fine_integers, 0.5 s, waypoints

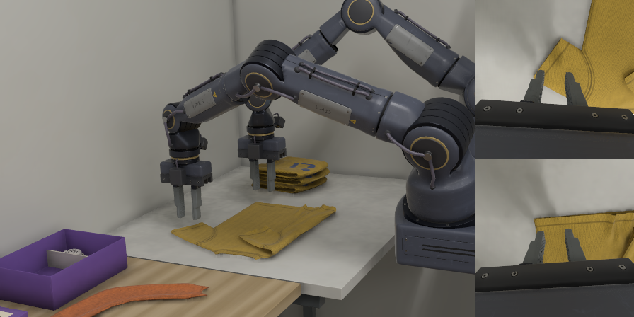R 572 -84 836, 0 0 -100, -100 -1 0, 30. L 649 143 825, 0 0 -100, -100 -1 0, 31. Base. Camera -308 1589 1362, 48 -85 -23, -87 -48 -5
57231,-8443,83602,22314,-22091,-44,3019,64873,14254,82528,-22291,22104,-22,3116,0,0,0

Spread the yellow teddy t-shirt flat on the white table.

58675,-8451,79632,22329,-22107,-24,3019,65195,14316,79575,-22283,22104,-27,3116,-4,2,0
